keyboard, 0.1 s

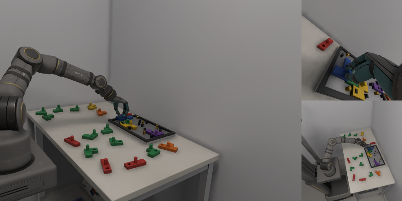R -123 382 1157, 10 99 8, 90 -12 43, 6, tips 12 29 104, 20 48 105, 5 48 106. Base. Camera 435, 2 25 97, 100 -7 0

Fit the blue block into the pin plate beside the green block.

> f3 x6
